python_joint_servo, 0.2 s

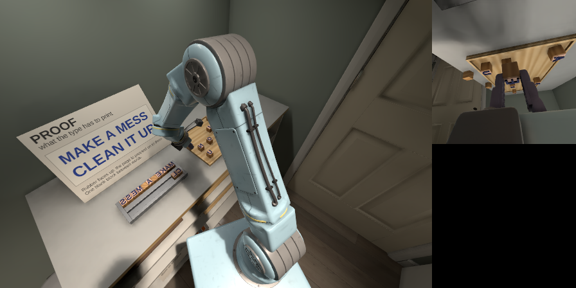R joints -15 29 12 118 -61 50 -69, 499 115 90, 21 -36 -91, 86 51 0, 25. Torso joints 460. Head -18 49. Camera 14 160 645, 63 -21 -75, -31 -95 0
arm.servo_j([-0.267, 0.500, 0.215, 2.054, -1.073, 0.878, -1.212])
arm.gripper.move(0.025)
torso.move(0.460)
head.move(-0.320, 0.851)

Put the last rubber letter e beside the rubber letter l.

arm.servo_j([-0.377, 0.480, 0.247, 2.110, -1.063, 0.917, -1.095])
arm.gripper.move(0.000)
